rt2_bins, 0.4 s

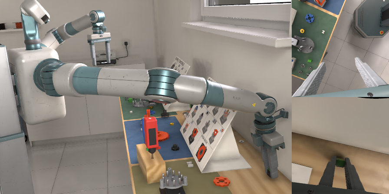R 635 -750 21, 17 -6 -98, -33 -94 0, 23. L 486 318 313, 0 0 -100, -99 -13 0, 83. Base. Camera -222 -1383 606, 48 83 -28, 85 -52 -6

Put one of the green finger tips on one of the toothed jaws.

0 102 120 190 128 128 128 224 128 128 128 128 128 128 89 128 128 128
